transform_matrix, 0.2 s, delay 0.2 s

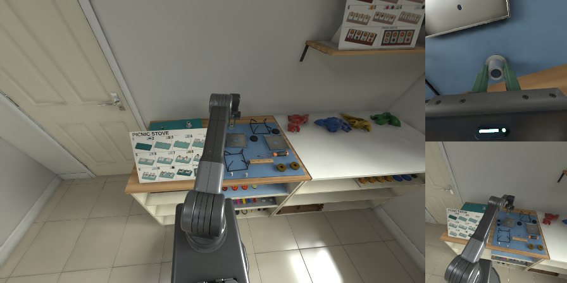R 769 -255 38, 0 0 -100, 29 96 0, 27. Base. Head -6 46. Camera -86 -10 759, 69 -7 -72, -11 -99 0
matrix: -0.956 0.292 0.000 0.769 0.292 0.956 -0.003 -0.255 -0.001 -0.003 -1.000 0.038; gripper: 0.027
base: 0.000 0.000 0.000
head: -0.108 0.802

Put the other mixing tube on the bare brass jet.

matrix: -0.956 0.293 0.000 0.768 0.293 0.956 -0.003 -0.252 -0.001 -0.003 -1.000 0.056; gripper: 0.017
